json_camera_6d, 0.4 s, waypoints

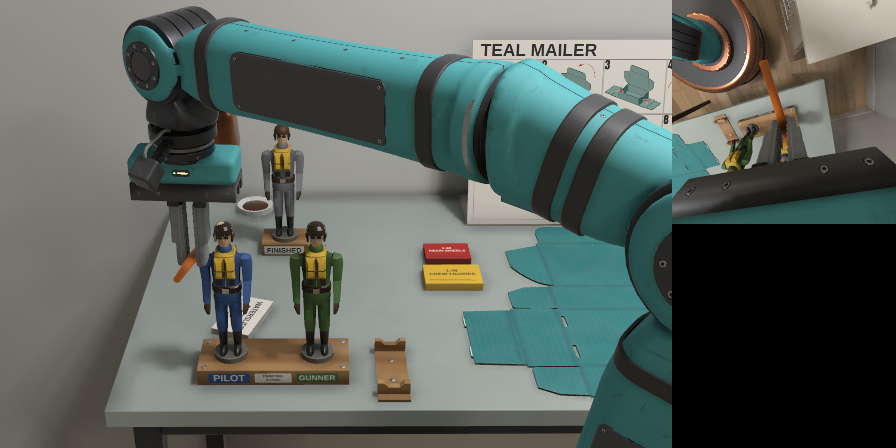R -157 31 1016, 0 89 46, -100 -3 5, 10. Base. Camera 718, 0 -89 -46
{"arm": {"position": [-0.157, 0.031, 1.016], "rotation": [-0.059, 0.462, -0.885, -0.998, -0.026, 0.052], "gripper": 0.010}, "base": [0.000, 0.000, 0.000]}

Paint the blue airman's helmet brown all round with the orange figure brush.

{"arm": {"position": [-0.181, 0.026, 1.027], "rotation": [-0.366, 0.427, -0.827, -0.931, -0.174, 0.322], "gripper": 0.000}, "base": [0.000, 0.000, 0.000]}
